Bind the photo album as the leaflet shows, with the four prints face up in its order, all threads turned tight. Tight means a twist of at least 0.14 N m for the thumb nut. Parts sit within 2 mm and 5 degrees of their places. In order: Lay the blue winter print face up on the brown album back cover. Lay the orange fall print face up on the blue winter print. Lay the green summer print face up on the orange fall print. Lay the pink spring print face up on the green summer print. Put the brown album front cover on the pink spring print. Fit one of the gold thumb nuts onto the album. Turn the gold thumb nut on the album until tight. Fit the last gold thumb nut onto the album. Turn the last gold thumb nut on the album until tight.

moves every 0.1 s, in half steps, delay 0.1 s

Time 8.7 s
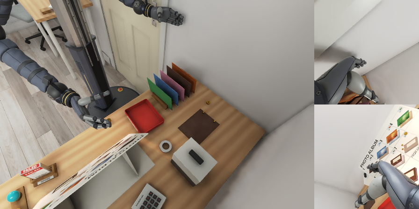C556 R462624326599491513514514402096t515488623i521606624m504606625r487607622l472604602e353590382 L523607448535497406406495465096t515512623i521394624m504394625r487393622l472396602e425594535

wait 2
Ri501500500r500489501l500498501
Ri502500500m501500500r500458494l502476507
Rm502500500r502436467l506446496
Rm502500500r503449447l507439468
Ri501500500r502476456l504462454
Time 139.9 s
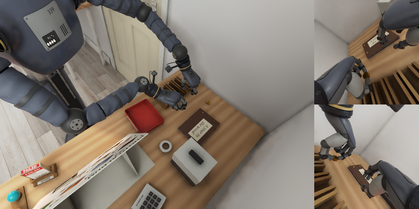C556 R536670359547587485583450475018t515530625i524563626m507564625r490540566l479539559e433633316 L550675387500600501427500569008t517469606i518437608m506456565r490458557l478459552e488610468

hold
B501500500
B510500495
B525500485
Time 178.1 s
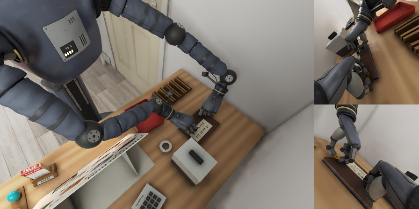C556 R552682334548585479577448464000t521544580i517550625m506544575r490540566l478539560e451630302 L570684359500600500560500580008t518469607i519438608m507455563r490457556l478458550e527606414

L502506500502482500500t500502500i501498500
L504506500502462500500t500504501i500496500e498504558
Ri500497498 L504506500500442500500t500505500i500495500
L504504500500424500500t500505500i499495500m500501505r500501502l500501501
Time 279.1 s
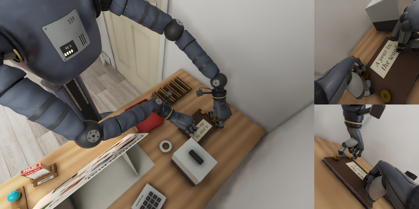C556 R551682334548585479577448464000t521544580i517551625m506544575r490540566l478539560e451630302 L582684347500600500457500590017t517475607i517430608m506456569r491460562l478460555e526607425

L502504498500440502500m500501504r499500502l500500502
L504504500500440502500
L506502499500438500500m500500501r500500502
L504504498500424500500r500500502l501500502
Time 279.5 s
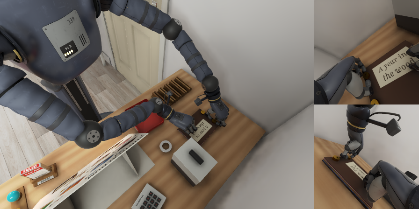C556 R551682334548585479577448464000t521544580i517551625m506544575r490540566l478539560e451630302 L582684347499600500426499567016t517475607i517431608m506457574r490460564l478461558e524609427

L504504498500408500500r500500502
L504504498502400500500
L504506498502396500500e484522416
L504506498502396500500
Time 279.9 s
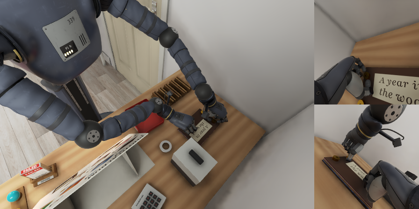C556 R551682334548585479577448464000t521544580i517551625m506544575r490540566l478539560e451630302 L582684347500600499400500500016t517475607i517431608m506457574r490460566l479461560e520617415

L502504498502398500500
L502504496502410500500
L502506498502426502500
L502504498502436502500
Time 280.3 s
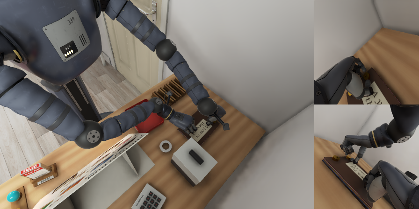C556 R551682334548585479577448464000t521544580i517551625m506544575r490540566l478539560e451630302 L582684347501600499424500436016t517475607i517431608m506457574r490460566l479461560e516616392

L500504498502452502500
L500504498502478500500
hold
hold
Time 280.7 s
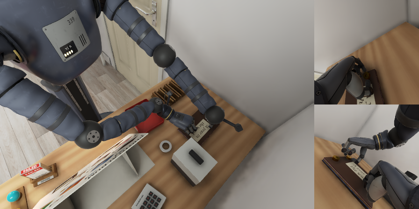C556 R551682334548585479577448464000t521544580i517551625m506544575r490540566l478539560e451630302 L581684347501600500444500417016t517475607i517431608m506457574r490460566l479461560e515611382

hold
hold
Lt500496500i500504500
L504504498500502502500t500495500i500505500
Li501505500
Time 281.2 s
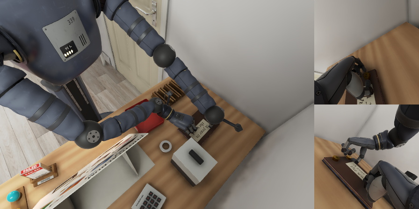C556 R551682334548585479577448464000t521544580i517551625m506544575r490540566l478539560e451630302 L581684347501600500444500417015t517474607i517432608m506457574r490460566l479461560e515611382

L504504498500502500500i501505500
L504504498500504500500t500501500i500505500
Lt500499498i500504498
L504506498502504502500t501489494i502512493m500500497r500500497l500500498
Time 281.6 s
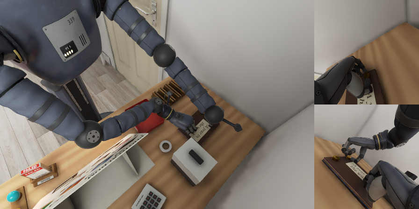C556 R551682334548585479577448464000t521544580i517551625m506544575r490540566l478539560e451630302 L581684347500600500442500418009t517471607i518437608m506457574r490460566l479461560e515612383

L504506496502508502500t502480490i504518488
L504504496500520500500t502479489i504519487m500500497r500500497l501500497
L506504499498538500500t503477488i505522486m500500497r500500497e514524564
L506504499500566500500m500500497r500500497l501500498
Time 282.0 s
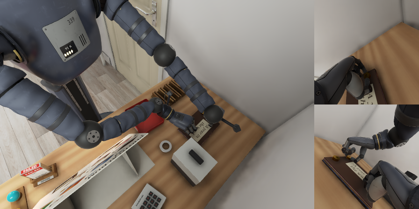C556 R551682334548585479577448464000t521544580i517551625m506544575r490540566l478539560e451630302 L581684347500600500436500423007t517469606i518438608m506456571r490460563l479461557e515614387

L506504499500592500500m500500497r500500497l500500498
L506506499500606500500m500500497r500500497l500500498e520508623
L506506499500608502500
L506506499500608502500t504478487m500500497r500499497l500499498
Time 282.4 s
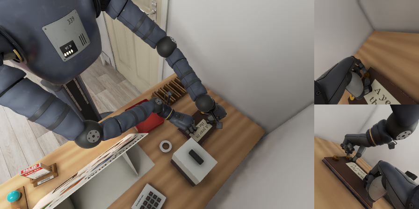C556 R551682334548585479577448464000t521544580i517551625m506544575r490540566l478539560e451630302 L581684347500600500403500475007t517469607i518438608m506456567r490460560l479460555e519618410

L504506498500606500500
L504506496500592500500e523462551
L504506496500578502500m500499498r500499499l500499498
L502506498500570502500
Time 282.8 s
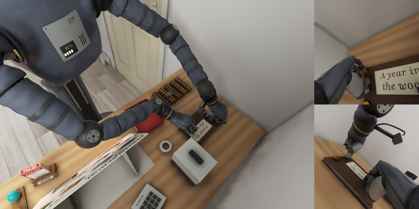C556 R551682334548585479577448464000t521544580i517551625m506544575r490540566l478539560e451630302 L582684347501600501413500549007t517469607i518438608m506456564r490459557l478459553e523612425

L502506498498564502500
L502506498500558502500r499499499
L504506498500554500500
L504506498500554500500
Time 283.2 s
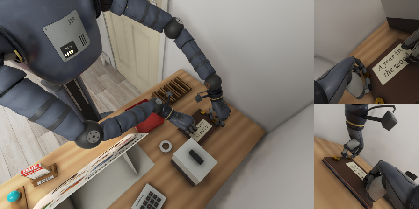C556 R551682334548585479577448464000t521544580i517551625m506544575r490540566l478539560e451630302 L582684347500600500450500586007t517469607i518438608m506455563r490458556l478459551e526607425

L504506498502560502500
L504506498502566502500
L504506498500566500500
L502506498498546500500
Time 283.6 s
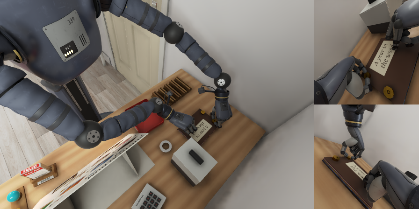C556 R551682334548585479577448464000t521544580i517551625m506544575r490540566l478539560e451630302 L582684347500600501486499599007t517469607i518438608m506455563r490458556l478459551e526608417

hold
hold
hold
Lt502486493i503515491r500499500
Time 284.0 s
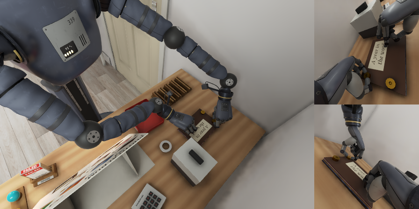C556 R551682334548585479577448464000t521544580i517551625m506544575r490540566l478539560e451630302 L582684346500600500506500600007t517469607i518438608m506455563r490458556l478459551e526607408

Lt500498499i500503499r500499500
L502506500502498500500t500501500i500499500r500501500
L502506500502496500500t500503501i500497500r500501500
L504506498500492500500t500505502i500496500
L506506499500484500500t500506501i499494499m500500502r500500501l500501501
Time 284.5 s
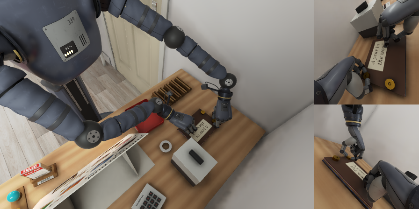C556 R551682334548585479577448464000t521544580i517551625m506544575r490540566l478539560e451630302 L582684347500600500504500600011t517471607i518435609m506455563r490458556l478459551e526608409

L506504501500462500500t500504499i499496499m500501506r500502503l501502503
L504504500502444500500t500501498r500501506l501502505e503494571
L502504500500440500500m500500506
L502504498498442500500m500500506r500500503
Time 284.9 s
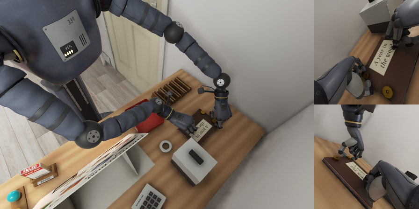C556 R551682334548585479577448464000t521544580i517551625m506544575r490540566l478539560e451630302 L582684347500600501474499596017t517475607i517431608m506456568r490460561l479461555e526608420

L502506498500442500500r500500502l500500502e497502530
L502504496500442502500r500500502e484524518
L502504498500440502500i500501500m500500501r500500502l500500502e475540510
L506502501500450500500r500500502
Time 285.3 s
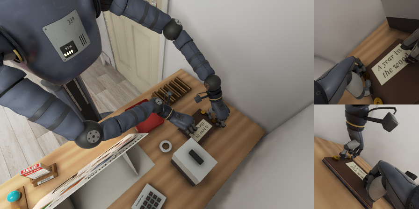C556 R551682334548585479577448464000t521544580i517551625m506544575r490540566l478539560e451630302 L581684347499600500432499573016t517475606i517431608m506456574r490460564l478461558e523611427

L508504499500472498500r500500502l501500502
hold
hold
L504504500
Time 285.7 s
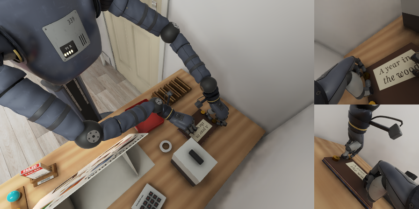C556 R551682334548585479577448464000t521544580i517551625m506544575r490540566l478539560e451630302 L582684347500600500423500564016t517475606i517431608m506457574r490460566l479461559e522613427

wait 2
L504504498500502502500t501495500i501505500
hold
L506504499500502500500t500496500i500505500
L504506498500502500500t500498500i500505500
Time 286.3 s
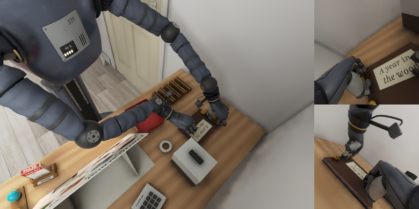C556 R551682334548585479577448464000t521544580i517551625m506544575r490540566l478539560e451630302 L582684347500600500424500565011t518472606i518435608m506457574r490460566l479461559e522613427

L504504498500504500500t499502500i500501500
Lt500494497i501508496m500500499r500500499l500500499
L504506500500504502500t501485493i503515491m500500497r500500497l500500497
Ri500496498 L504506500500508502500t503479489i505520486
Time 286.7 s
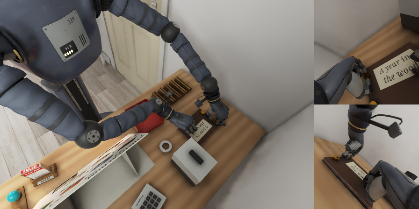C556 R551682334548585479577448464000t521544580i517551625m506544575r490540566l478539560e451630302 L582684347501600500425500566009t517471606i518437608m506457574r490460566l479461559e522612427

L504506498500520500500t502482491i504519488m500500497r500500497
L504506498500532500500t502484493i504518491m500500497r500500497l501499497
L502506498502546502500t500489495i503514493m500500497
L502508498502554502500t499487494i503516492m500500497r500500497
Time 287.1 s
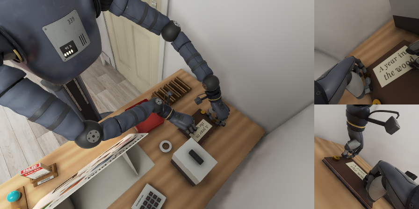C556 R551682334548585479577448464000t521544580i517551625m506544575r490540566l478539560e451630302 L582684347500600500439500579007t520469606i518437608m506456569r490460561l479460555e524610426

L502508498500558500500t499485492i504518490m500500497r500499497l500500498
L504508498500562500500t499482491i504520488m500500497l500500498
L504508498500566500500t500480488i505522485m500500497r500499497l500500498
L504508498500566500500t500479487i505523484l500499498
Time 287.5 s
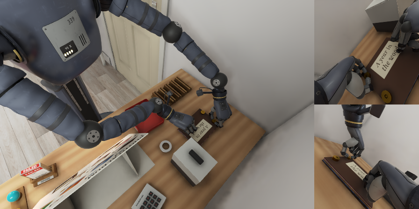C556 R551682334548585479577448464000t521544580i517551625m506544575r490540566l478539560e451630302 L582684347500600500478500598007t520469606i518437608m506456565r490459558l479460553e525610418

L502508498500550502500m500499498r500499498
L500506498500524502500l500499499
Lt498479488m500499499r499499499l500499500
hold
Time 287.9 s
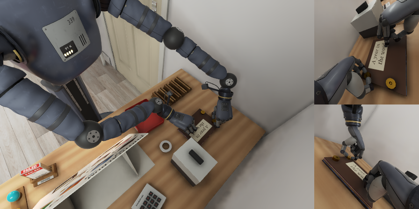C556 R551682334548585479577448464000t521544580i517551625m506544575r490540566l478539560e451630302 L582684347500600499506501600007t521469606i518437608m506455563r490458556l478459551e525608408

Lt499480489i505522485r500499500
Lt498490495i502512494
L500508498502500500500t500501500i500501500r501500500
L500508498502498500500t500502500i500498500r500501500
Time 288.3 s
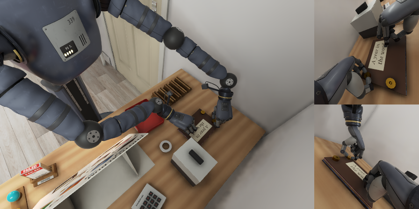C556 R551682334548585479577448464000t521544580i517551625m506544575r490540566l478539560e451630302 L582684346500600500506500600008t521469606i518437609m506455563r490457556l478458551e525608409

Lt501503501i500497500
Ri501495498 L504508500502494502500t500504500i499496500
L506506499500488500500t499506501i499495500m500501503r500501502l500501501
L506504501500472500500t497503499i499496499m500500506l501502505
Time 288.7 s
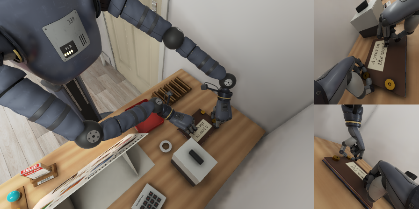C556 R551682334548585479577448464000t521544580i517551625m506544575r490540566l478539560e451630302 L582684346500600500502500600013t521472607i517434609m506455563r490458556l478458551e525609409

L504504502502450500500i500498499m500500506r500501506l500501504e501502568
L504504500500438500500t497500499m500500506r500501504l500501502
L502504498498438500500m500501505l501502503
L500504498498438502500m500501504r500500502e488514537
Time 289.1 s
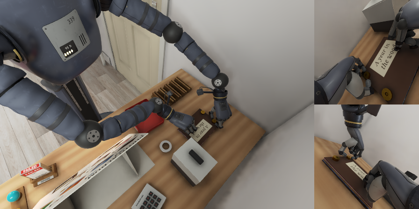C556 R551682334548585479577448464000t521544580i517551625m506544575r490540566l478539560e451630302 L582684347501600501461500592016t517475606i517431608m506456571r490460562l478461556e525609424

L500504498500436502500m500500503r500500502e476534522
L504504498500444500500t500500501r500500502l500500502e475538508
L508502499500468500500m500500501r500500502
Lr500500502
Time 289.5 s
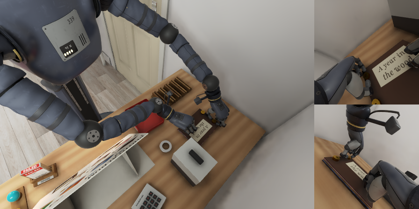C556 R551682334548585479577448464000t521544580i517551625m506544575r490540566l478539560e451630302 L582684347500600500431500572017t517475606i517431608m506456574r490460564l479462559e521615427

Ll500499501
hold
Lt501495500i501505500
L504506498500502500500
Ri501495498 Li500505500
